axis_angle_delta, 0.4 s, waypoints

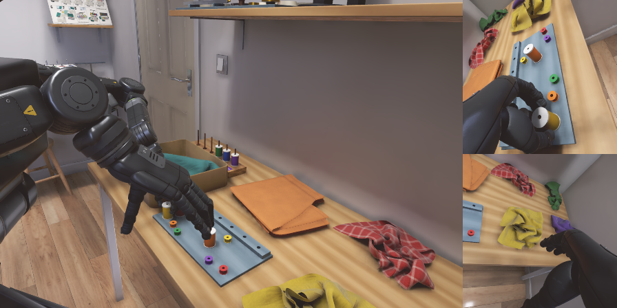R 421 -327 270, 0 0 -100, 100 0 0, 96, tips 15 -12 123, 21 106 124, 4 106 125, -13 107 122, -28 104 102. L 392 88 49, 0 0 -100, -76 66 0, 37, tips 16 -20 125, 24 -73 125, 6 -72 126, -10 -40 66, -21 -39 59. Base. Camera 456 -741 559, 14 91 -38, 99 -14 3

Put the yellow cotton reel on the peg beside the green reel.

right position: 0.0 0.0 0.0; rotation: -0.91 -0.42 0.02 0.1
left position: 0.0 0.0 -0.3; rotation: -0.12 -0.90 0.42 0.1; gripper: 2.0; thumb: -0.1 -0.9 0.0; index: 0.0 0.8 0.0; middle: 0.0 1.0 0.0; ring: 0.0 0.0 0.0; little: 0.0 0.0 0.0
base: 0.0 0.0 0.0
